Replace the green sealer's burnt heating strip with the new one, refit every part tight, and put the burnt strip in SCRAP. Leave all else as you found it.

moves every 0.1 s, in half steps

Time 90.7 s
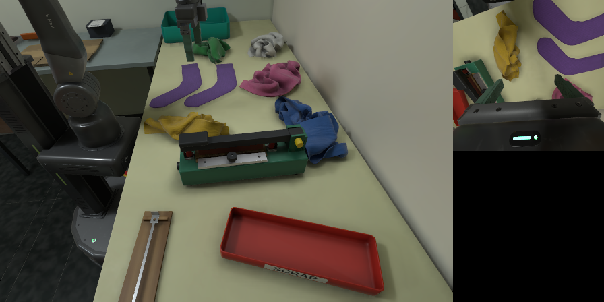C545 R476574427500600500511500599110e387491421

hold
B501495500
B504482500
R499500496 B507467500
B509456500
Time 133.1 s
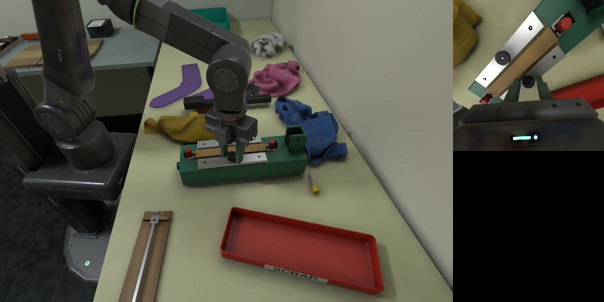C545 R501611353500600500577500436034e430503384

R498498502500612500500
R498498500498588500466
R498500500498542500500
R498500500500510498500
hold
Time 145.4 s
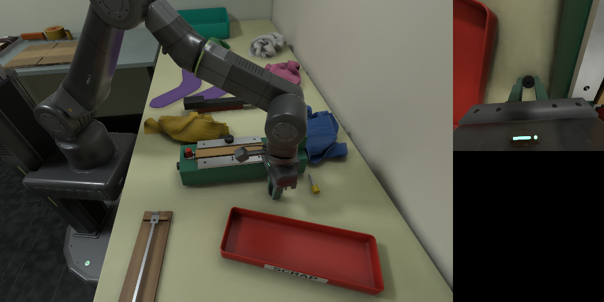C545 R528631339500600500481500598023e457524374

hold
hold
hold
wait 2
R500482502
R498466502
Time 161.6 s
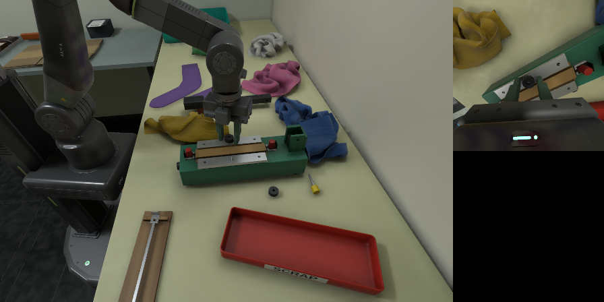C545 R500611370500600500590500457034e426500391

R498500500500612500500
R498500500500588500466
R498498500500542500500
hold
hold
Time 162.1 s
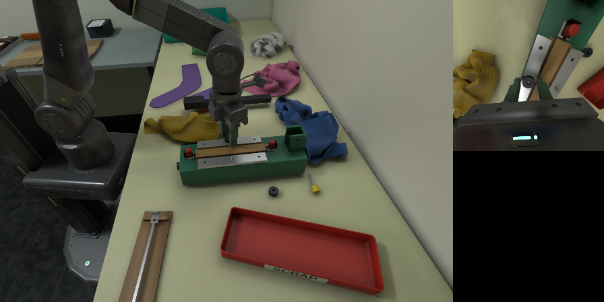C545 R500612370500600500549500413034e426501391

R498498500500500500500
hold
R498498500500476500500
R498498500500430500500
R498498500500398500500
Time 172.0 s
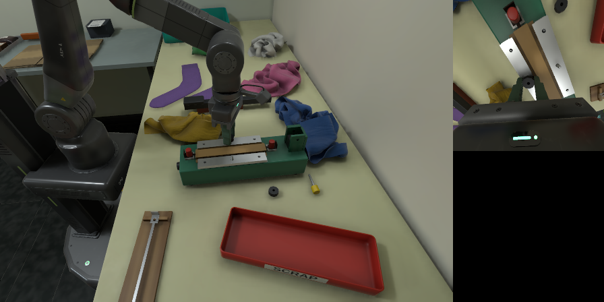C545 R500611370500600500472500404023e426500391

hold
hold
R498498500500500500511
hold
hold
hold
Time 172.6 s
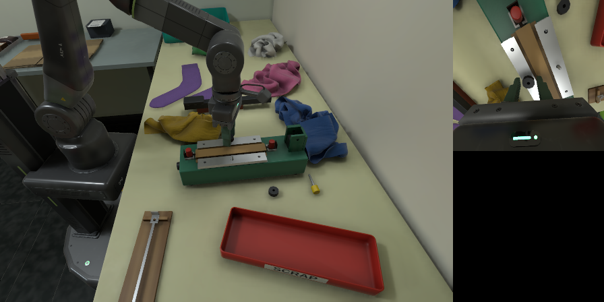C545 R500611370500600500473500404034e426500391

hold
hold
R498500500500526500500
R498500500500570500500
R498498500500600500500
R498498500498610500500
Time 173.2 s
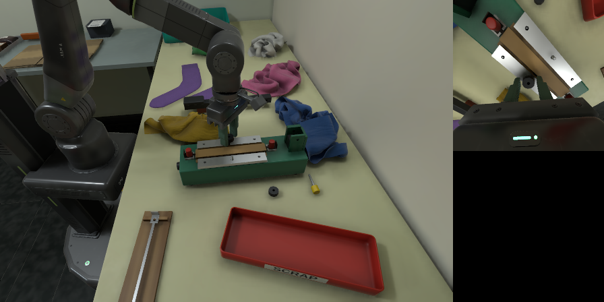C545 R500611370500600500434500425034e426501391

R498498500498612500500
R498498500500612500500
R498498500500614498500
R498500500500614500500
R498500500500612500500
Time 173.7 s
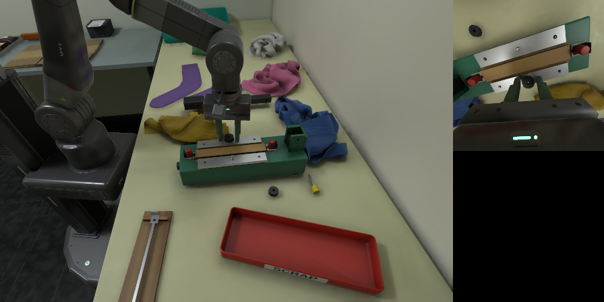C545 R500611370500600500402500521034e426500391

R498498500500612500500
R498498500500612500500
R498498500500612500500
R498498500500612500500
R498498500500612500500
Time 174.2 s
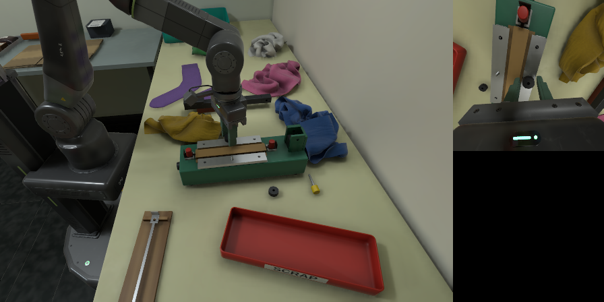C545 R500611370500600500470500595034e426500391

R498500500500612500500
R500500500500612500500
R498498500500612500500
R498498500500614500500
R498498500500614500500
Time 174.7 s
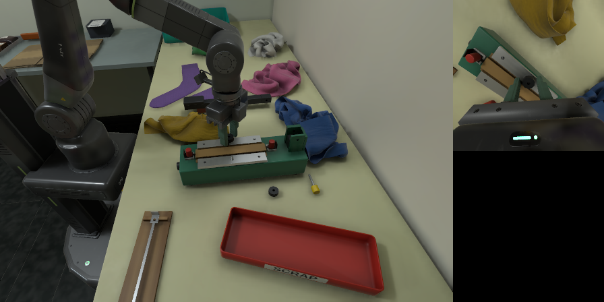C545 R500611370500600500568500573034e426500391

R498500500500612500500
R498498500500612500500
R498498500500612500500
R498498500500612500500
R498500500500612500500
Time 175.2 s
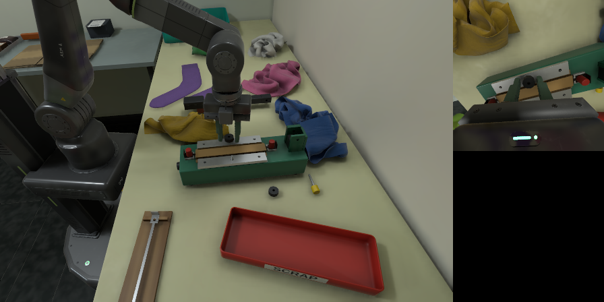C545 R500611370500600500599500487034e426500391

R500500500500612500500
R500498500498612500500
R498498500498588500466
R498498500500542498500
hold
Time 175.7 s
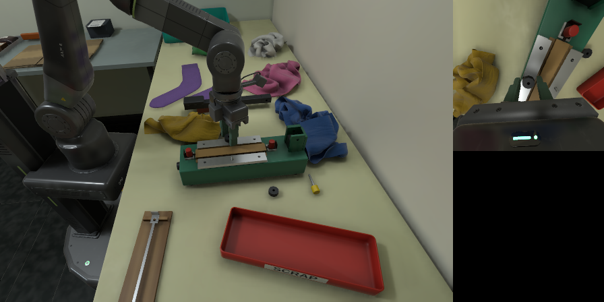C545 R500611370500600500550500413034e426501391

hold
R498500500500500500500
hold
R498498500500474500500
R498498500500428500500
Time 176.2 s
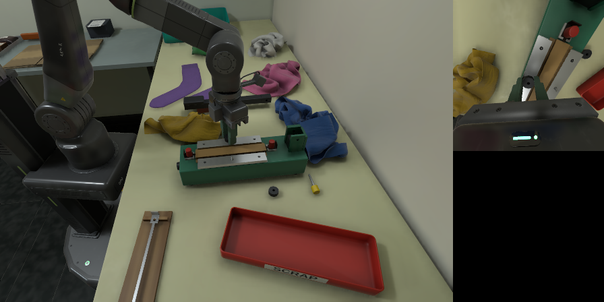C545 R500611370500600500556500417023e426500391

R498498500500398500500
R498498500500388500500
R498498500500386500500
R498498500500384500500
R498498500500384500500
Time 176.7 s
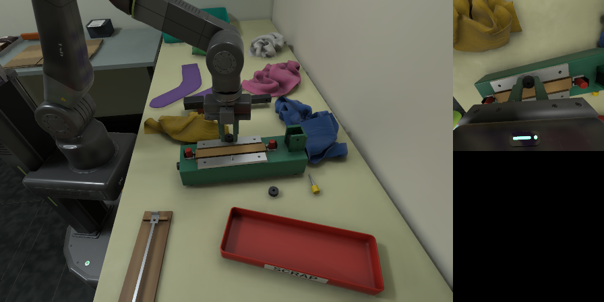C545 R500611370500600500600500504023e426500391

R498498500500386500500
R498498500500386500500
R498496500500384500500
R498496500500384500500
R498496500500386500500
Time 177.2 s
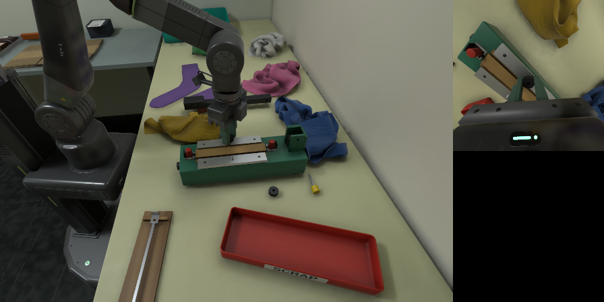C545 R500611370500600500543500590023e426500391

R498496500500386500500
R498496500500386500500
R498496500500386500500
R498496500500384500500
R498496500500384500500
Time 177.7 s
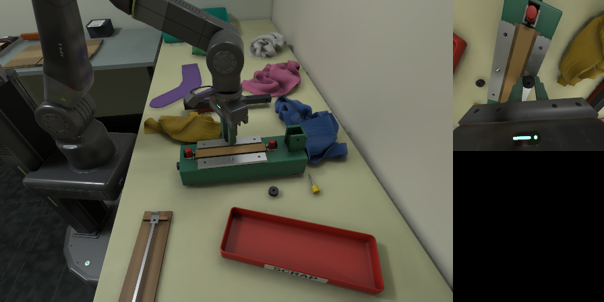C545 R500611370500600500441500581023e426500391

R498496500500386500500
R498494500500386500500
R498494500500386500500
R498494500500386500500
R498494500500384500500
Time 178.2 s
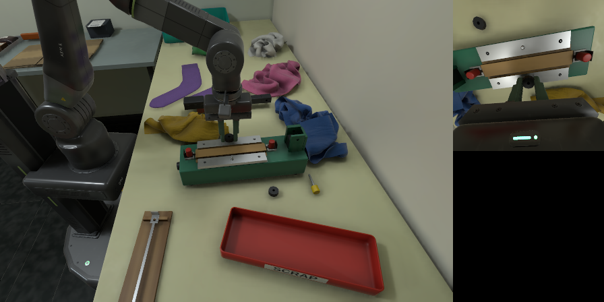C545 R500611370500600500401500487023e426500391

R498494500500384500500
R498494500500386500500
R498494500500412500500
R498500500500456500500
hold
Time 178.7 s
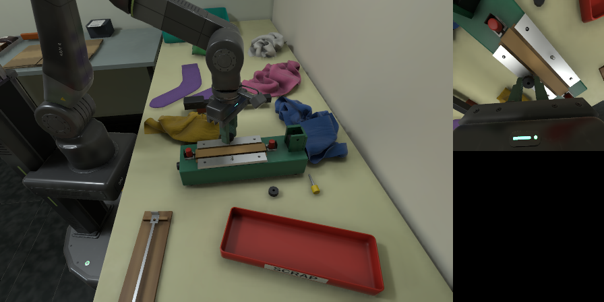C545 R500610370500600500444500417023e426500391

hold
hold
R498484500
R500468502500504500500
R504464516500520500500
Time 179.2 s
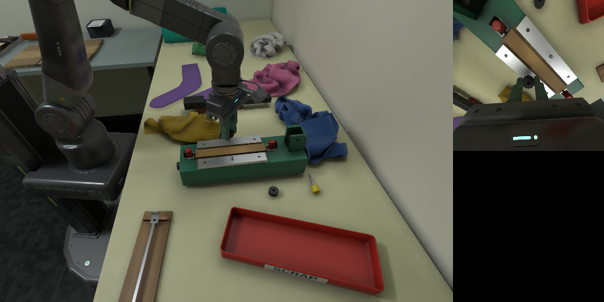C545 R500606371500600500441500419023e424500391

R510470533500540500500
R519484552500562500500
R525500565500578500500
R526508573500588500500
R528508575500592500500
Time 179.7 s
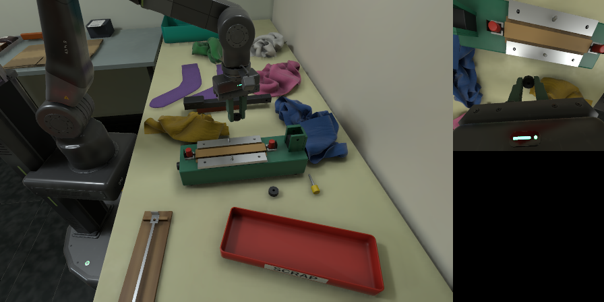C545 R506604387500600499404500473023e426500396

R528512573502590500500
R525522569502584500500
R519536556500568500500
R513550539500550500500
R509566523502532498500
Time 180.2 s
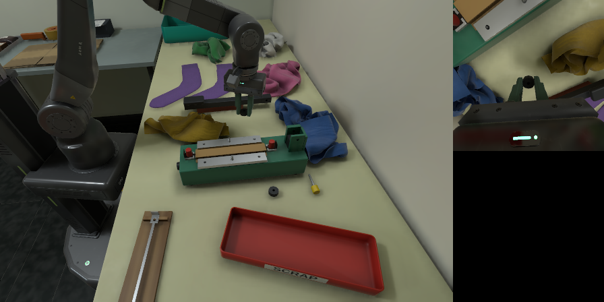C545 R512614402499600500406499535023e434505403

R504580514500518498500
R501572506500508500500
R498554500
R496534499
R498520498
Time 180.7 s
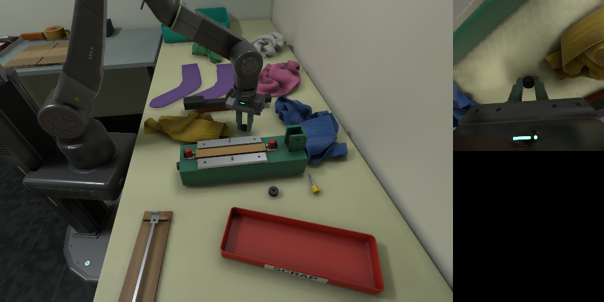C545 R513630403499600500408499540023e443510406

R500508500
hold
hold
R498500500500500500515
hold
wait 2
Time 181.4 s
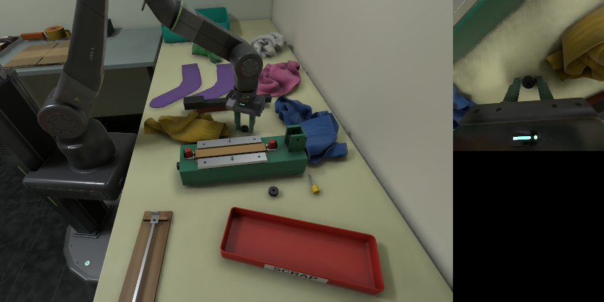C545 R513631403499600500408500540038e443511406

R498498498
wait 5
R500498498
hold
hold
hold
R498482500
R498462498
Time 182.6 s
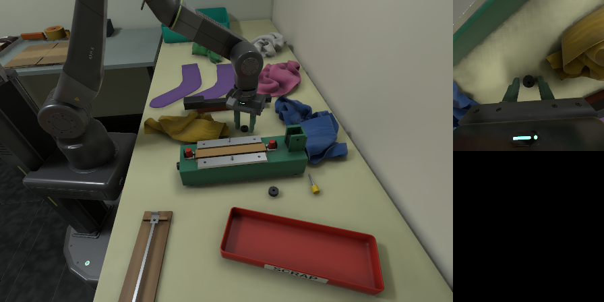C545 R513628403499600500408500540038e443511405

R497434494500502500500
R494416489500508500496
R490410471503518504500
R485416449505530505500
R480436426507544509500
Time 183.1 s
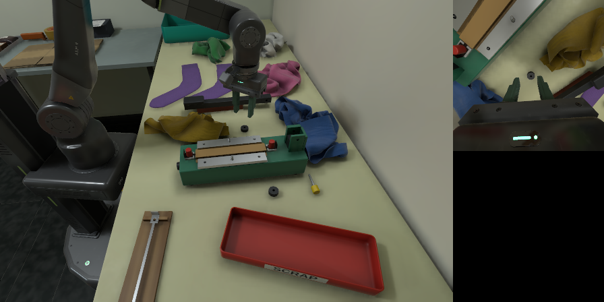C545 R511607395497600503417496556034e432504401

R476458410508554511500
R475478402509560511500
R473492401511562511500
R475496398513562508500
R477498400513562506500
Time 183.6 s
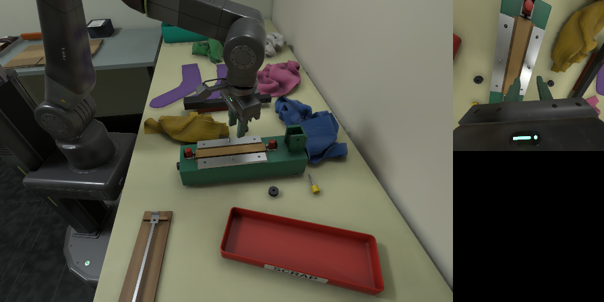C545 R505603368493598517461482590034e431503387

R478500408513556506500
R482508422511548505500
R488520451506532501500
R493526481502514500500
R497518496
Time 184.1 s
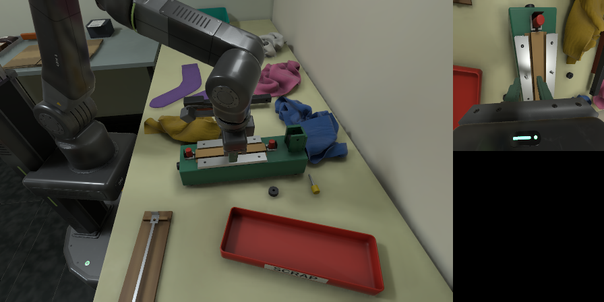C545 R501607353497597526491474596034e432504378

R498506500500500500500
hold
hold
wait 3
R500500502
hold
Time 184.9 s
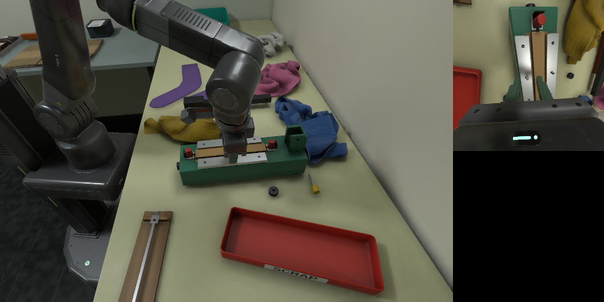C545 R501608353497597526491474596034e432505377

hold
hold
R498512502
R498526502
R498530500
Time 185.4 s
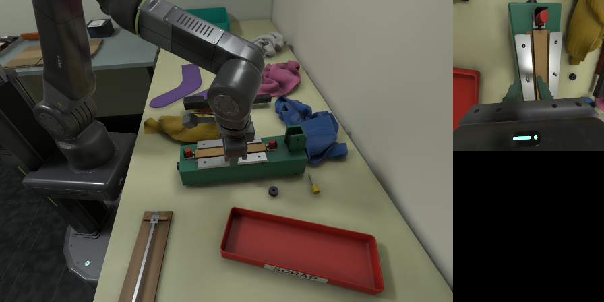C545 R502611353497597526491474596034e434506377

R496524501
R498512500
hold
R498500502500500500496
hold
hold
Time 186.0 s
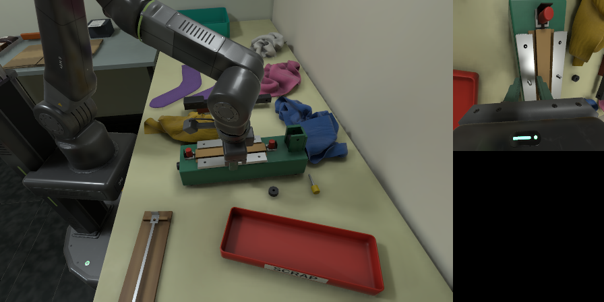C545 R502614353498597526491474596033e435506376

hold
R498500500500500500496
hold
hold
hold
R498490500498500500496
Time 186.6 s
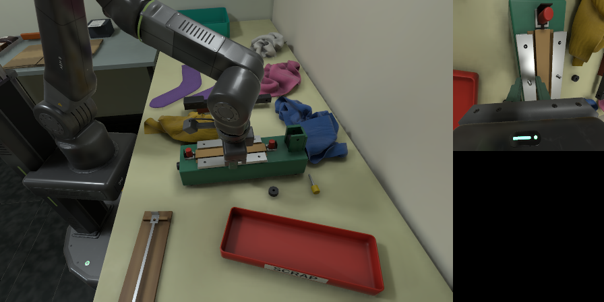C545 R501614353497596526491474596029e435506376

R498478502
R498468502
R502466500
R515462492
R532460482498500498500
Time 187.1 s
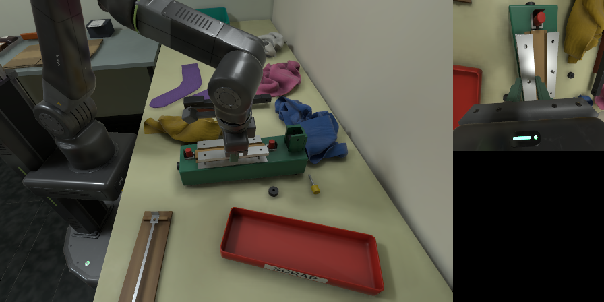C545 R503606353497597525491475596028e433505377

R558476466496500499500
R579494453494500499500
R590504446494500499500
R592504446492500499500
R590504448492500499500
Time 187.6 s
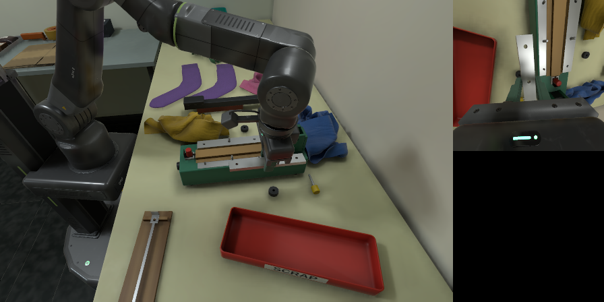C545 R524604340497598520491480598028e448517371

R590508450492500499500
R582526451494500497500
R573550458494500497500
R549574471
R526586486
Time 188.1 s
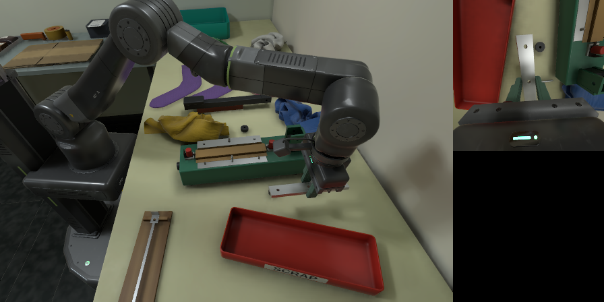C545 R545615329498599515491485598028e466538364

R509576495498500498500
R500560500
R498538502
R498522502
R498508502
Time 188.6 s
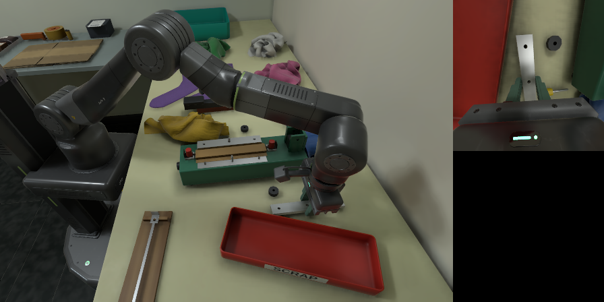C545 R546630328499599514491486599028e470543363

hold
hold
R498498502500500500510
R498498502500500500508
hold
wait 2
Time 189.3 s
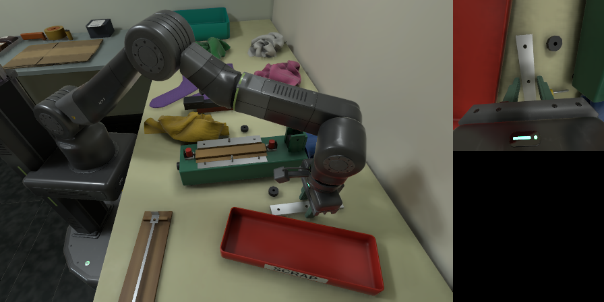C545 R546630328499599514491486599036e470543363

hold
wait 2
R498482500
R498462502
R495436505
R489418509498500500497
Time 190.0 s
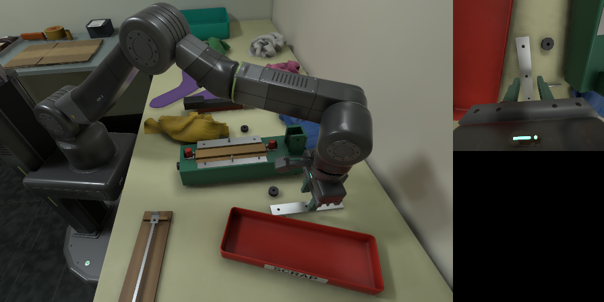C545 R545620328499599514491486599036e468540364

R477410521494500499500
R461416537490500499500
R442436552486500500500
R432460563484500500500
R426478568482500498500
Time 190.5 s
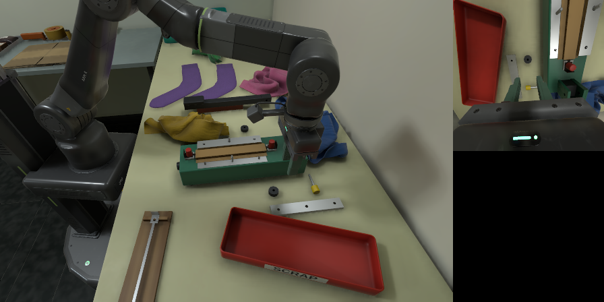C545 R532604341500600502491498600033e453520375

R425490570482500498500
R423496571482500498500
R423496571482500498500
R423496571482500498500
R424498568482500500500
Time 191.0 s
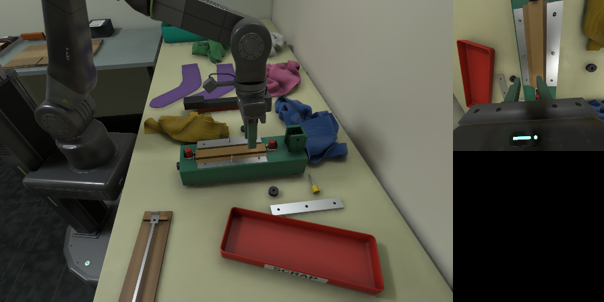C545 R511603360502599484491516598033e433504389

R428502564482500500500
R437508557484500500500
R459520538490500499500
R482526516
R495518505
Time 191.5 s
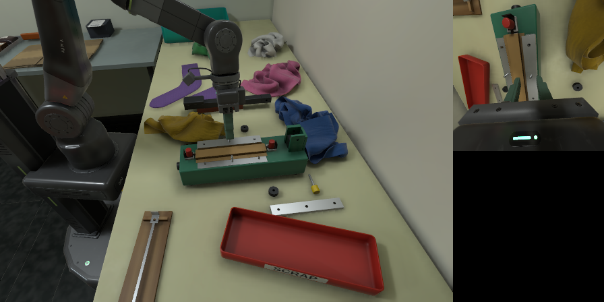C545 R500607370503597474491526596033e423499396

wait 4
R498500498
hold
hold
hold
R500512498
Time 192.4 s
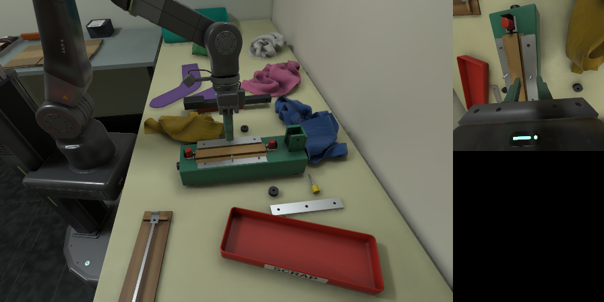C545 R500608370502597474491526596033e423499396

R500526498
R498530500
R498524500
R498514500
hold
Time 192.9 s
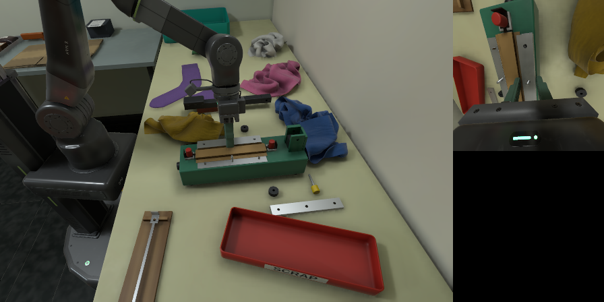C545 R500614370502597474491526596033e427501396

R498500500500500500496
hold
hold
R498500500500500500496
hold
R498500500500500500496
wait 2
R498490498
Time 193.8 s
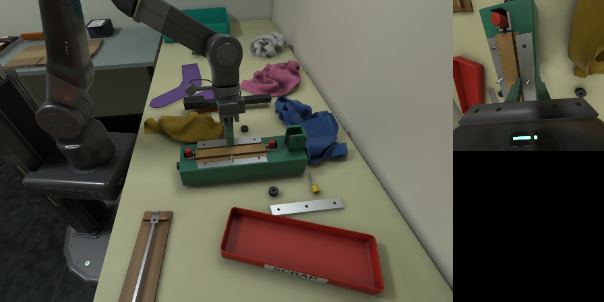C545 R500614370502597474491526596028e427501396

R498480498
R498470500
R500466502
R507462509500496500500
R517462520504492499500
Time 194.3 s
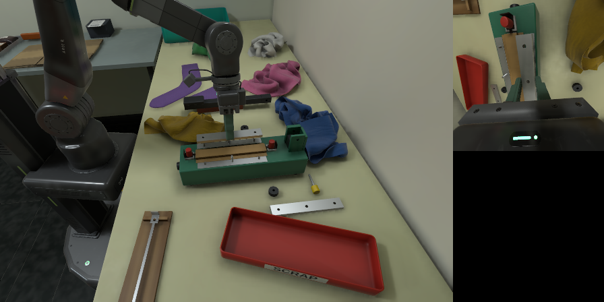C545 R501607371503597475490525596028e423499396

R536480544508482501500
R555504565512474502500
R557536569512472502500
R548560558512476502500
R529578537508484501500
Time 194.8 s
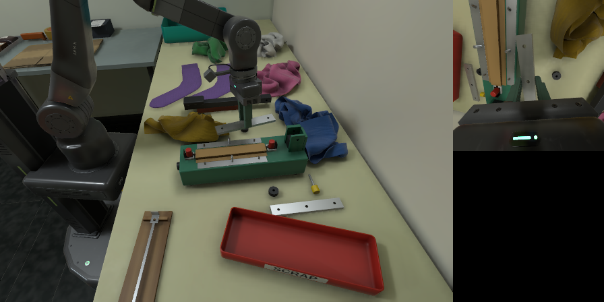C545 R513611386504599485469516594028e433504400

R514584518504492499500
R503572508502496500500
R498554502
R498536498
R498520498
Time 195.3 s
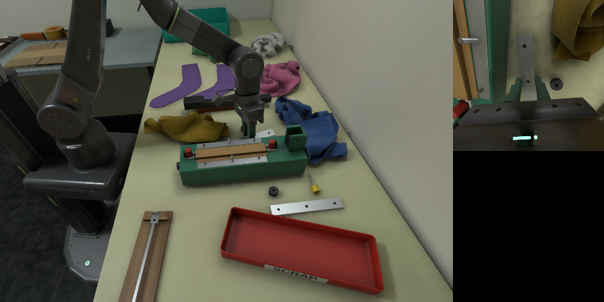C545 R515629388505599487465514593028e443510402

R498508498
hold
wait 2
R498498500500500500510
R498498500500500500508
hold
